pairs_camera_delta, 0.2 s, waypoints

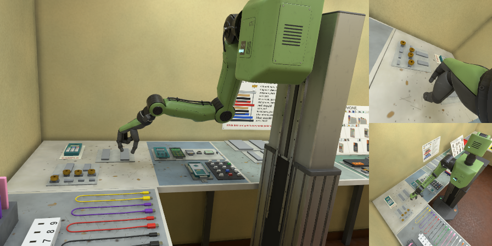R -231 108 1122, -9 97 23, -96 -15 24, 18, tips 15 23 124, 15 70 126, 6 43 74, -10 40 66. Base. Camera 478, 7 -97 -23

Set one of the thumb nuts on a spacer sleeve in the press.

position x=-48 y=+11 z=-20 rotation rx=+0.5 ry=-3.5 rz=-0.3 grip=+1 thumb thumb_x=+0 thumb_y=+0 thumb_z=+0 index index_x=+0 index_y=+0 index_z=+0 middle middle_x=+0 middle_y=+0 middle_z=+0 ring ring_x=+0 ring_y=+0 ring_z=+0
